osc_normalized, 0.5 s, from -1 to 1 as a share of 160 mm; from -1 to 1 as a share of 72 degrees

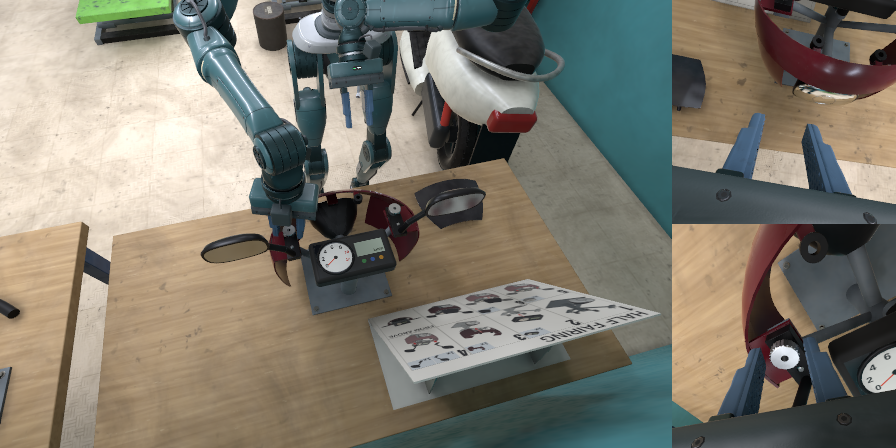R 641 -285 218, 10 -8 -99, 32 94 -5, 37. L 428 -82 258, 64 -3 -77, -5 -100 0, 36. Base. Camera 947 -269 786, -46 12 -88, 24 97 1

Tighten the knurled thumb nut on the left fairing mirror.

[-0.001, 0.002, -0.001, 0.002, -0.001, 0.003, 0.63, 0.000, 0.000, 0.000, 0.000, 0.000, 0.000, 0.34, 0.000, 0.000, 0.000]
